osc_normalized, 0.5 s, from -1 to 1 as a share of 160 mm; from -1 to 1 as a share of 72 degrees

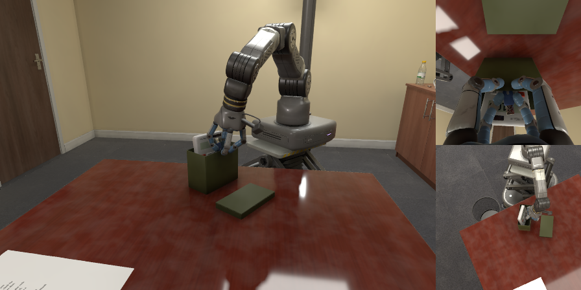R 171 -454 118, -28 -5 -96, -51 -84 20, 25, tips 0 -19 121, 16 0 120, 0 20 121, -19 0 121. Camera 789 -906 390, -78 54 -32, 58 82 -1

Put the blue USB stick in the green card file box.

[0.000, 0.002, -0.067, 0.000, 0.000, 0.000, 0.83, 0.000, 0.000, 0.000, 0.000, 0.000, 0.000, 0.000, 0.000, 0.000, 0.000, 0.000, 0.000]
